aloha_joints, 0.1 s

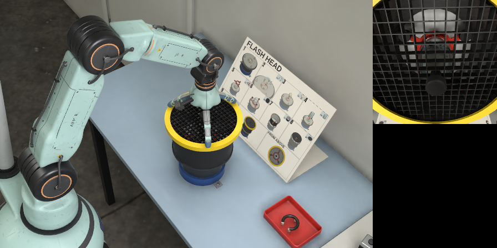R joints 2 15 103 0 53 -62, 455 -13 238, 0 0 -100, 49 87 0, 142, tips 0 -109 127, 96 56 127, -97 56 127. Torso joints 271. Base. Camera -181 -851 1408, 37 55 -75, 83 -56 0
[0.030, 0.267, 1.802, 0.008, 0.932, -1.089, 1.00, 0.000, -0.109, 0.127, 0.096, 0.056, 0.127, -0.097, 0.056, 0.127, 0.271, 0.000, 0.000, 0.000]

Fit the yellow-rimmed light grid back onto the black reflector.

[0.029, 0.264, 1.802, 0.009, 0.934, -1.089, 1.00, 0.000, -0.110, 0.127, 0.095, 0.054, 0.129, -0.094, 0.054, 0.129, 0.270, 0.000, 0.000, 0.000]
